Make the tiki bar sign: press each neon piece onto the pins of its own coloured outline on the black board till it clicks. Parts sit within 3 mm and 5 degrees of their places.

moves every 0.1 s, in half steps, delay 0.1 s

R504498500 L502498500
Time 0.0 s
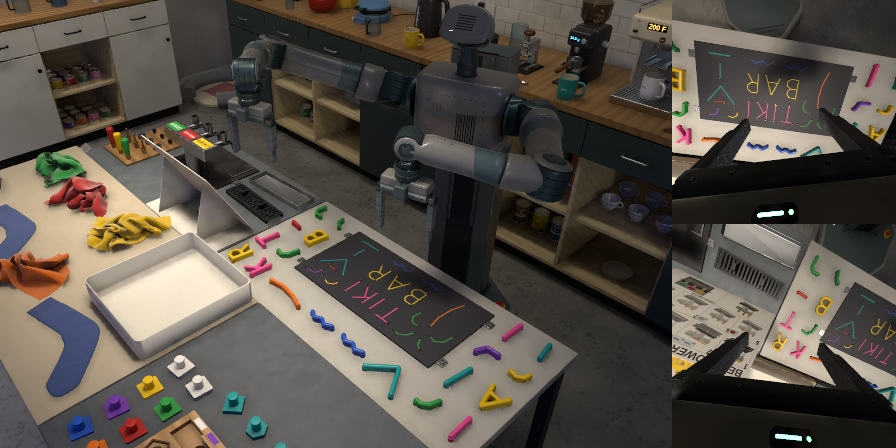C535 R437717650500600500585500448128e446664734 L544735572500600500585500448128e626683557

hold
R502498500 B500501499
L504498502 B501502498
R502496500500498500500 B502504497
R500496498 B502505496
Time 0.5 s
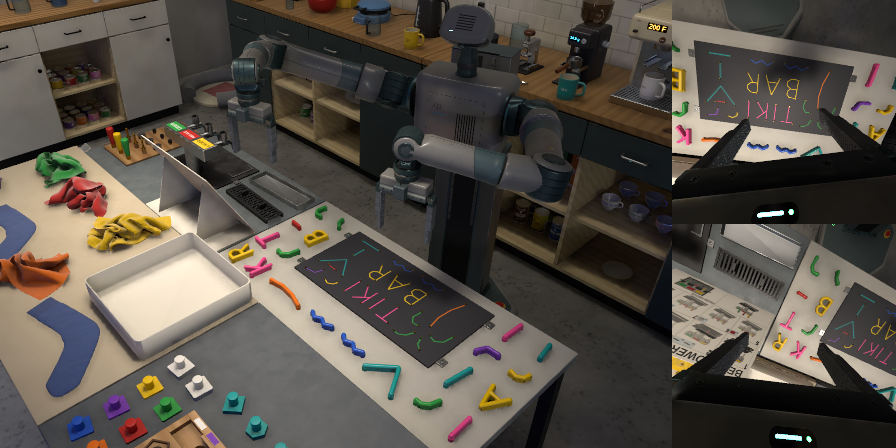C535 R437717650500600500585500447128e447664734 L543735572500600500585500447128e626683556

B503506494
R500498498500496502500 B503507493
R498498498 B504508493
R498498496500496500500 B504508492
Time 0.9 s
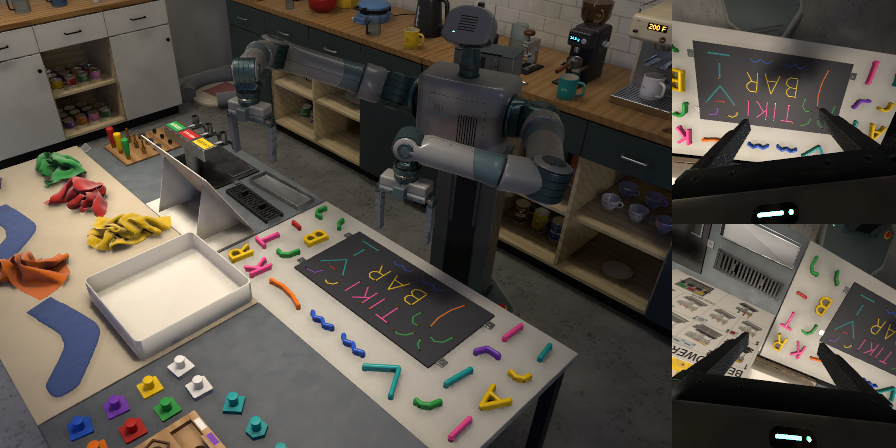C535 R437717650500600500585500447128e449664734 L543735570500600500584500446128e625683553

R498496494500496500500 B505509491
R496498496500494500500 B505511490
R498496496 B505512489
R498496494500494500500 B505512489
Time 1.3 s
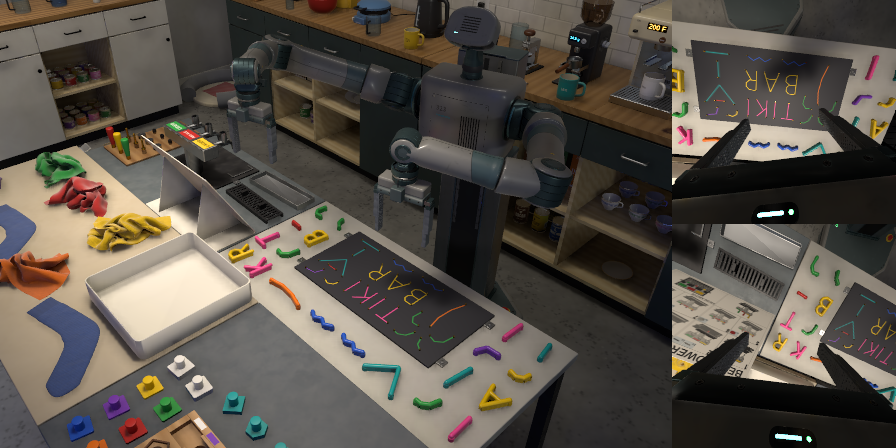C535 R437717650500600500585500447128e452664733 L541735568500600500582500443128e623683549

R496496494500494500500 B506512488
R494498494500494500500 B507513487
R494498494500494500500 B507514487
R494498492500494502500 B507515487
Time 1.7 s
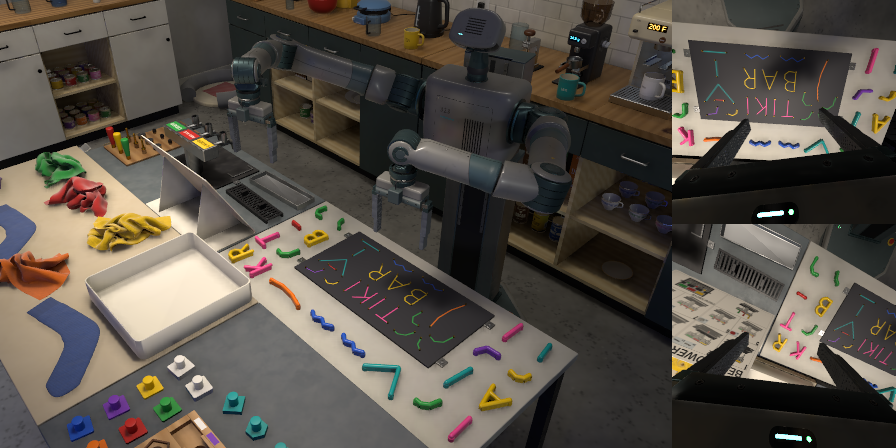C535 R437717651500600500585500447128e457664732 L540735566500600500580500440128e620683543

R496496492500494502500 B507515486
R496496492500492502500 B507515486
R494498492500492500500 B507515486
R494498492500492500500 B507516485
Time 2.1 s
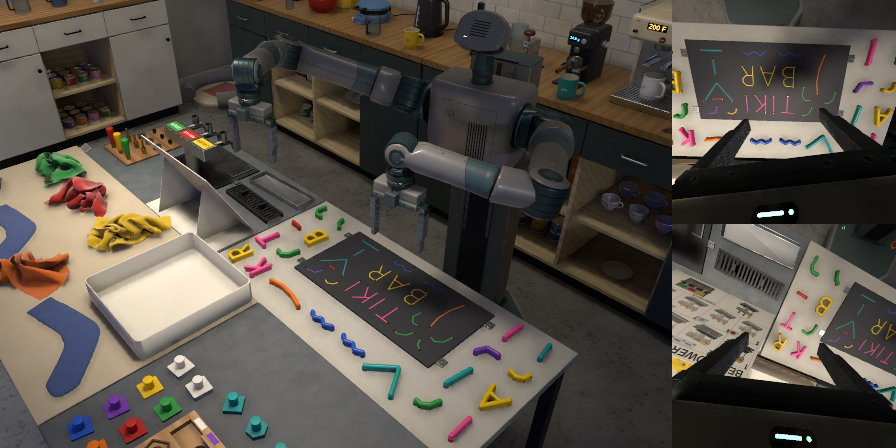C535 R437717650500600500585500447128e461664731 L538735562500600500578500437128e617683537

R494498492500494500500 B507516485
R496496492500494500500 B507516485
R496496492500494500500 B507515486
R494498494500492500500 B507515486
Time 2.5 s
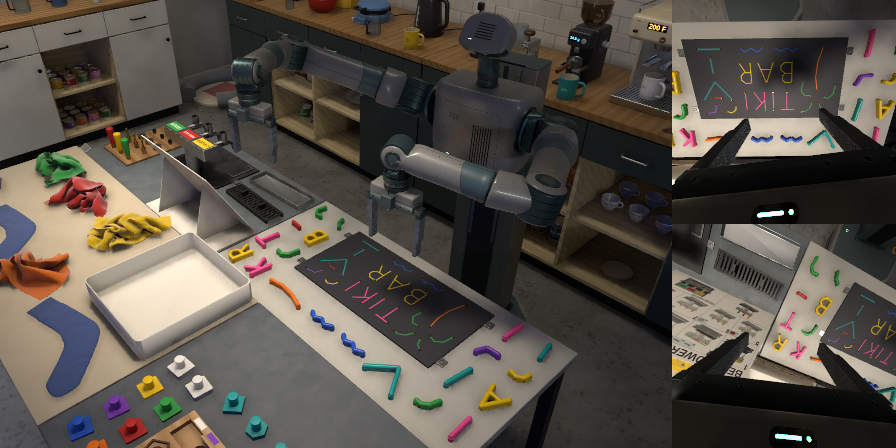C535 R438717650500600500585500447128e466664729 L536735560500600500575500434128e614683531

R494498494498492500500 B507515486
R494498494498494500500 B507515486
R496498492500494502500 B507514486
R496498492500494502500 B507514487
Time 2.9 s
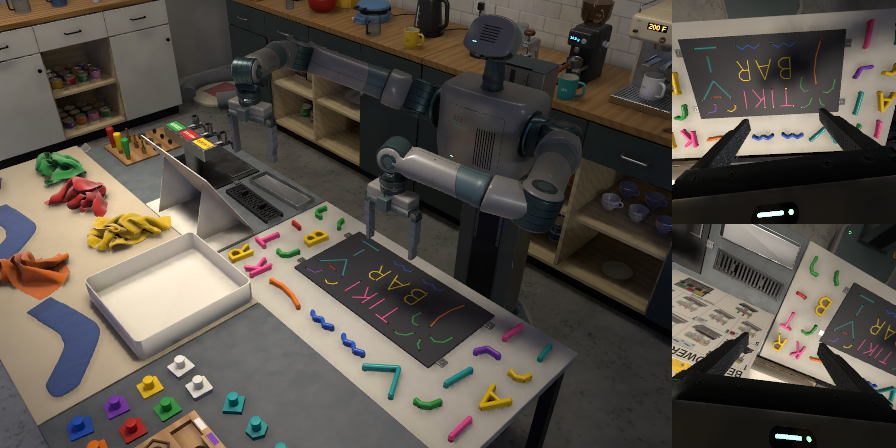C535 R437717650501600500585499447128e471664728 L533735557500600500572500431128e610683525

R494498492500494500500 B506514487
R496496494500494500500 B506513488
R498496494500494500500 B506512489
R498496496500494500500 B505511490
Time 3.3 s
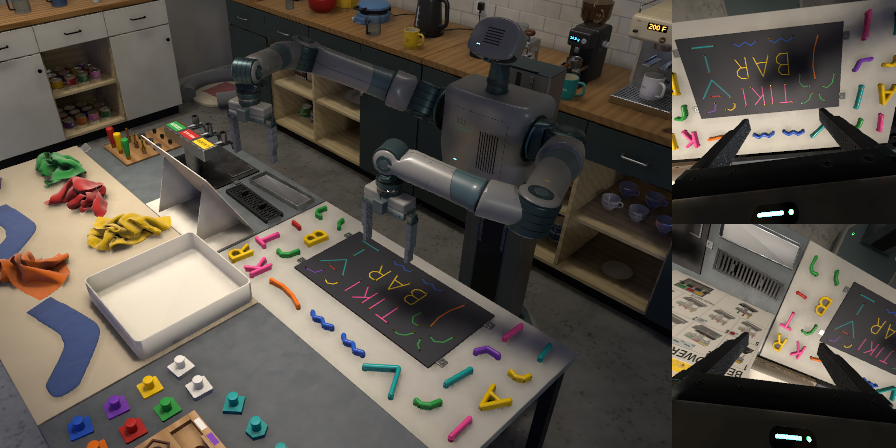C535 R438717650500600500585500447128e475664726 L531735554500600500569500428128e607683519

R496498494500496500500 B504510490
R498498496500496500500 B504509491
R498498496500496502500 B504508492
R498498496 B504507493
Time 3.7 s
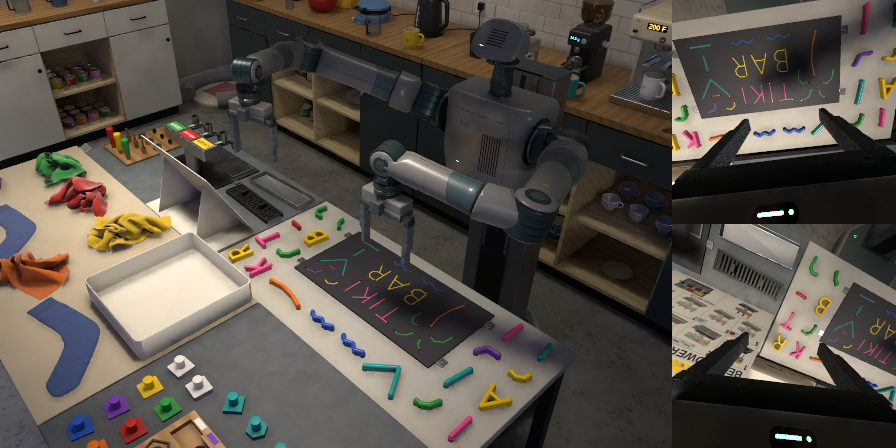C535 R438717651500600500585500447128e477664725 L529735553500600500567500426128e604683516

R498496496500496500500 B503506494
B502506495
R502498498 B502504497
L504498500 B502503498
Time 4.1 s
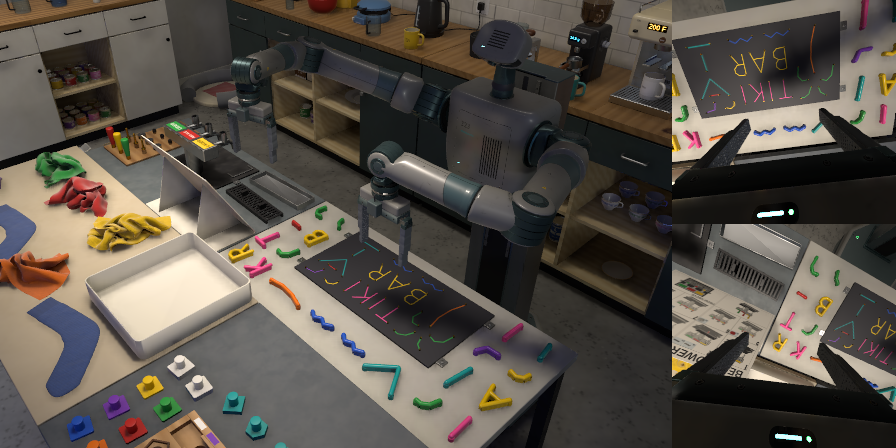C535 R437717651501600500585500447128e479663724 L528735552500600500566500425128e603683514

R502498498 B501502498
hold
hold
hold
